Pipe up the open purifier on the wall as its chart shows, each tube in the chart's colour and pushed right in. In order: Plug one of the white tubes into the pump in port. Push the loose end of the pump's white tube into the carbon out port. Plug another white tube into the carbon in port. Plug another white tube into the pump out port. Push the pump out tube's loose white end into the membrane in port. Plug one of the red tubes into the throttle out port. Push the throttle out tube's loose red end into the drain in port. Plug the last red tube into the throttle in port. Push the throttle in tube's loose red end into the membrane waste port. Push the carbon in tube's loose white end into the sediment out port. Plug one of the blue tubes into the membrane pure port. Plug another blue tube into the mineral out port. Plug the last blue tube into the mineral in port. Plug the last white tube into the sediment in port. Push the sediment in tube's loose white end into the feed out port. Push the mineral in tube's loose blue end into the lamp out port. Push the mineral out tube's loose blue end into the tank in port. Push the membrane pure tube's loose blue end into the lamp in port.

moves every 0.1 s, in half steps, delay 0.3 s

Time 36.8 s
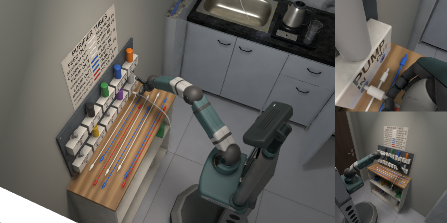C553 R478903582443579478529544585000t518538606i519552608m506546563e552808507

R479500506t501516490
R477498510
R476498511
R475500510500498500500
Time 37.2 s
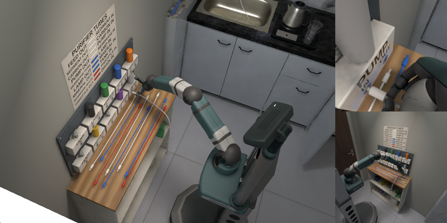C553 R477903582443579478529545585000t518538606i519552608m506546563e551810508

hold
hold
hold
R489498506500500500500
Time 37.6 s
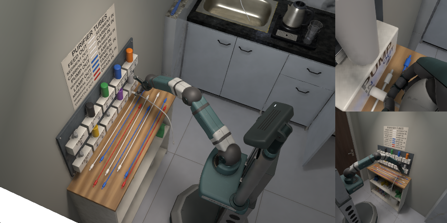C553 R475903583443579478529545585000t518538606i519552607m506546563e550811508

R495498504t501512493i502489493m500499502
R502496503500500500500t500504497i500499497m500499505
R508490504500502500500t499496500i499507500m500498508
R515478506499502498500t499494500i499509500m500499506
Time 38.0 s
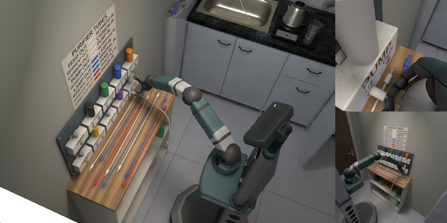C553 R475903582443579478529545584000t518538606i519552608m506546563e550811508

R528466503t500494501i499508501
R563462483498494491500t500493501i499507501m500500502
R591458464499486486500t500496500i499504500m500500502
R606458447498480484500m500500504
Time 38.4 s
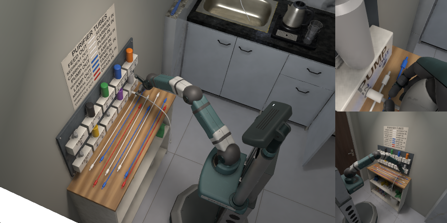C553 R478900583443579479530545584002t518534606i518559607m507544570e552808507

R610464439498476481500
R611480433500470480500
R612498432502464480500
R609518432504456479500
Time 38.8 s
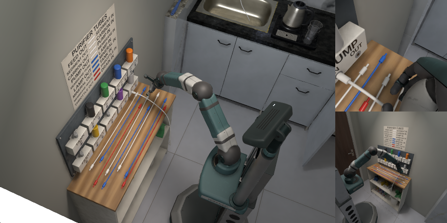C553 R498892575453584473526542587010t518529606i517565608m507543573e561794502

R604534431507450479500
R596552432510444480500
R589562435512440480500
R577572442516440482500
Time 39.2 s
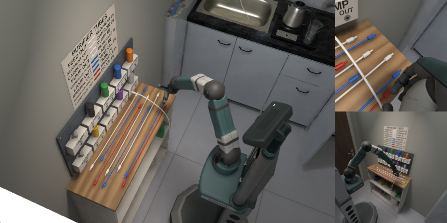C553 R522893560474590465506537593010t518529606i517565608m507544575e572781493

R563578451520442484500
R546584459526442485500
R531588465530444487500
R517594474533446487500
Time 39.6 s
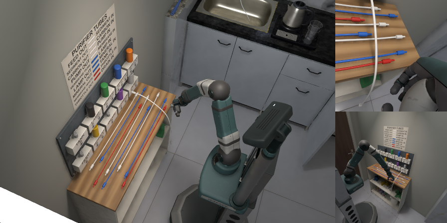C553 R541907547501596471470528591010t518529606i517565608m507544575e577778491

R505598481534448488500
R493600485538450490500
R484602490542452492500
R481604492545452490500
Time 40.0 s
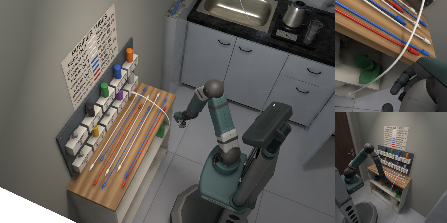C553 R547927541518598498437513576010t518529606i517565608m507544575e573785499

R479604493545454490500
R478604492548458490500
R478608492550460489500
R477612493549462487500
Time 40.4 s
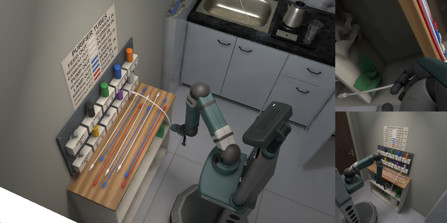C553 R545948541520592534414499551010t518529606i517565608m507544575e561807513

R475614494549466487500
R475606497541472488500
R476596501533478490500
R477590506527484492500
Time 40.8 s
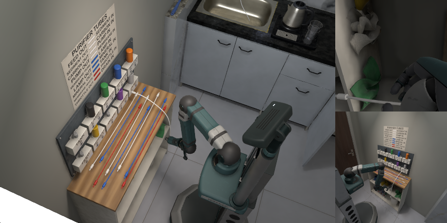C553 R540971540512572568403495522010t518529606i517565608m507544575e550842519

R479584506521486491500
R484552502512492496500
hold
hold
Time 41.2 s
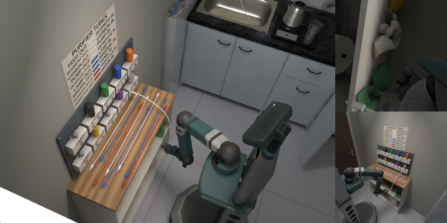C553 R535991542505553585400499506010t518529606i517565608m507544575e549871515

hold
R503510526506502498500t500503500i500496500
R507520551512506499500i500497499m500500499
R509518557512506499500i500497500m499500500
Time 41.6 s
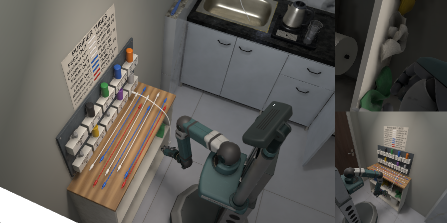C553 R534995542503550587400500504010t518529606i517565608m507544575e549879512

R507510548507506499500t500503499i500497499m500500499
R507504541504506499500t500501500i500499500m500500501
R504500535503506500500t500503499i501496498m500500499
R503498520t500499500i500500501m500500501
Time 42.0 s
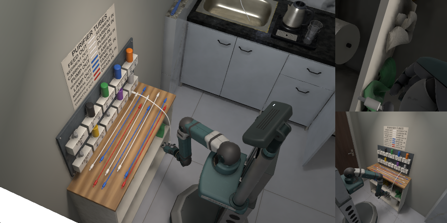C553 R535998552507543590400501507006t518532606i518562608m506543574e553883513

Rt500499501
hold
Rt500504501i500495500
hold
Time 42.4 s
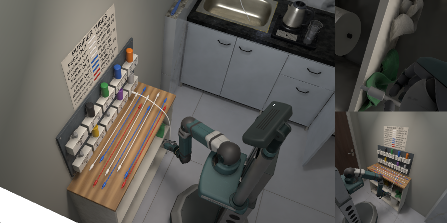C553 R536998557510542590401500511003t518534605i518560607m506543574e556884515

Ri501494500
Rt500503500i501495500
R498500501i501495500
Ri501495499
R500500500t500504499i501494498
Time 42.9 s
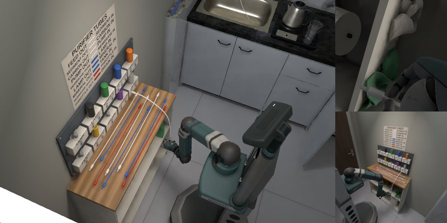C553 R536998557510542590401500511000t518537607i519556608m506543575e556884515

Rt500505499
Rt500503498i500497498m500500499
Rt500508495i501492494m500500497
Rt501513492i502487491
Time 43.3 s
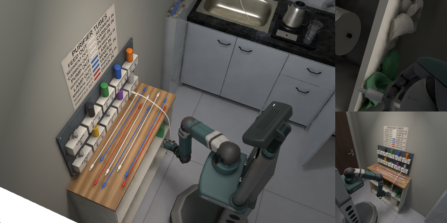C553 R536998558510542590401500511000t518537607i519553609m506543575e556884515

Rt502515491i503486490m500500497
Rm500500497
Rm500500497
Rm500500497
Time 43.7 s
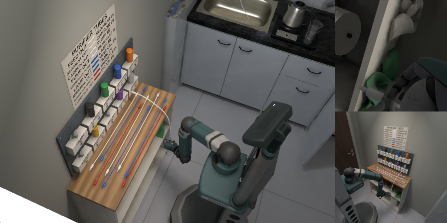C553 R536998558510542590401500511000t518538607i519552609m506543572e556884515

Rm500500497
Rm500500497
R502494496497502502500m500500497
R510462474480508513500m500500497
R517426451464516526500m500500497
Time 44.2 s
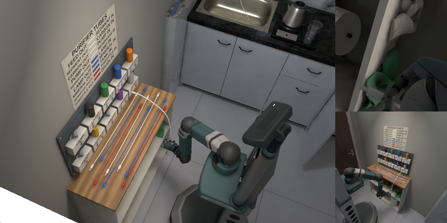C553 R536998558510542590401500511000t518538607i519552609m507544568e556884515

R517408444453522531500m500501498
R514404446452524533500m500501498
R509402453452526530500
R502402458451528528500
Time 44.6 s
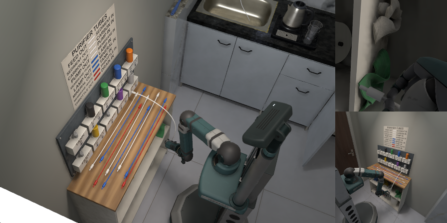C553 R538989550510559580402491519000t518538607i519552609m507544564e554873518

R496400462451532528500
R494400464450534527500
R494400464452536523500
R493400465453536521500
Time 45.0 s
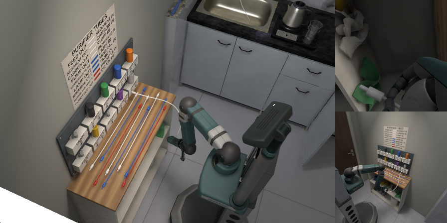C553 R539969539507585552412481543000t518538607i519552609m507545563e551845520

R492400463453538521500
R490400465455542520500
R487398470455544517500
R483398478457544516500
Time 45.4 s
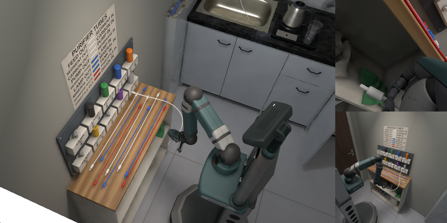C553 R538948530500598518430487570000t518538607i519552609m507545563e553815513

R476398489461546515500
R467396500464548516500
R455398520468550518500
R443400537471552518500
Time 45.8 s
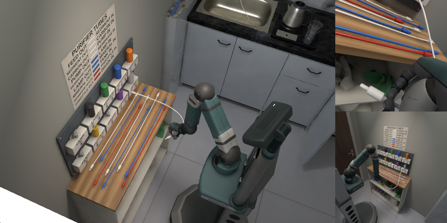C553 R534926523488599488457506590000t518538607i519552609m507545563e562789497

R432412553474550518500
R423426563478548517500
R415452567481542518500
R412478566484538518500
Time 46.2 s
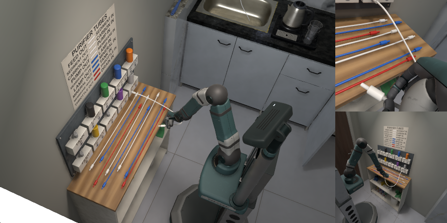C553 R523904528468591474491524597000t518538607i519552609m507545563e573775482

R413504564487534516500
R413520558488528514500
R414530555490524513500
R415534554491522512500
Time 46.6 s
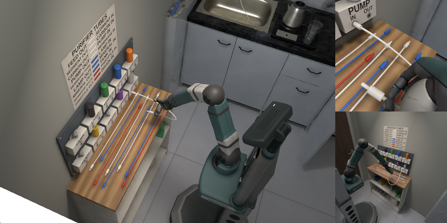C553 R504896542449582475516538591000t518538607i519552609m507545563e570776483

R426528545493516508500
R439518535497508505500
R447508526
R455504520501498502500
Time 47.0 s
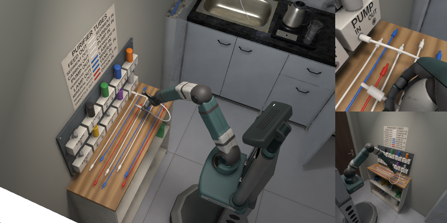C553 R485901553439576478528547584000t518538607i519552609m507545563e558788492

R473502511
R491500505
hold
hold
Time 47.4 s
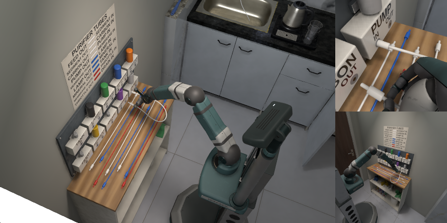C553 R474903559437575478528548583000t518538607i519552609m507545563e551796496

hold
hold
hold
hold
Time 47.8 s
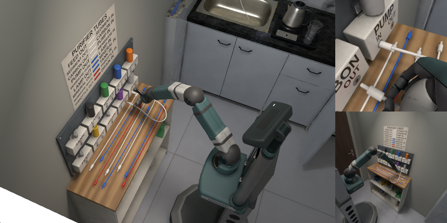C553 R474903559437574478528548583000t518538607i519552609m507545563e551797497

hold
R497502502
R495504507
R493506508
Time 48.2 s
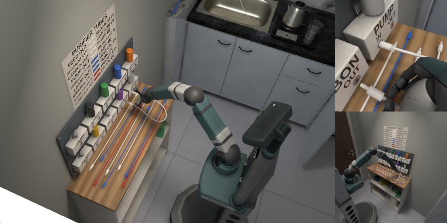C553 R474903559437574478528548583000t518538607i519552609m507545563e551797497

R493504508
R491502505
R491500505
R492498506
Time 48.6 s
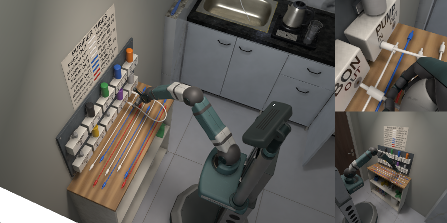C553 R473904560437575478528548583000t518538607i519552609m507545563e550798497

R495494507
R497490505
R497492505
R494498505
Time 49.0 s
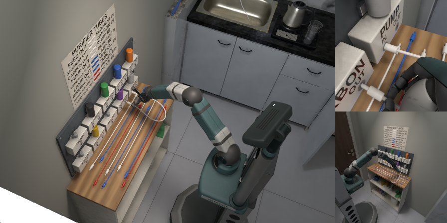C553 R471904561437574478528548583000t518538607i519552609m507545563e549800498

R492500503
hold
hold
hold
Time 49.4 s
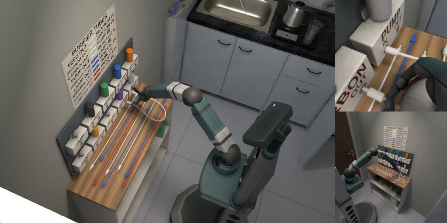C553 R470903562437575478528548583000t518538607i519552609m507545563e549800498

Rt502516490i503485489
R492498503
R491498505t502517489
R487498506i503484488
R485498507500500500500
R485500507
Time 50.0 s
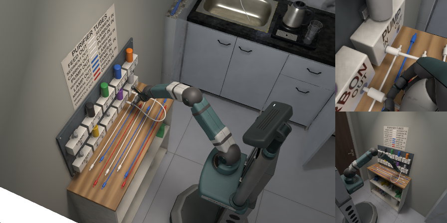C553 R470903562437574478528548583000t518538607i519552609m507545563e549800498

R483498508
R482498509
R479498509
R477498510501500502500i503484489
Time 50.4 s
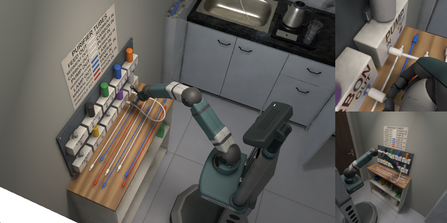C553 R469903562437574477528549583000t518538607i519552608m507545563e548801499

R477500510
R482498509
hold
R482498509500500500500
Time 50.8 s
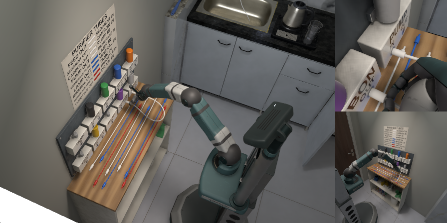C553 R467903563437574477528549583000t518538607i519552608m507545563e548803499

hold
hold
R488500507
R495500504t501512493i502490493m500500503
R502498503500500500500t500502497i500501497m500499506
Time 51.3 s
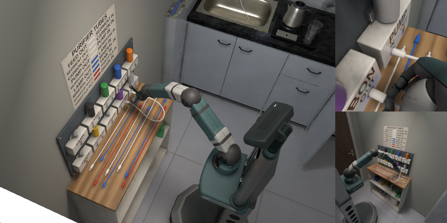C553 R467903563437574477528549582000t518538607i519552608m507545563e547803499

R507492505500502500500t500495499i499508499m500501508
R513482507t500494500i499509500m500499509
R525470503500502500500
R540452483502500499500t500498501i499503501
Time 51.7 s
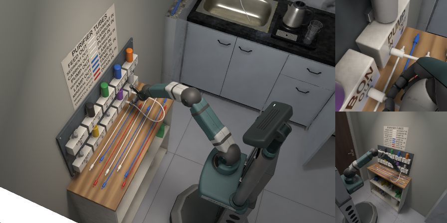C553 R468903563437574478528549583000t517538606i519554607m507544567e548802499

R554438462502496496500
R559430436503490495500i500499500
R554432417505484496500
R531448397510474497500
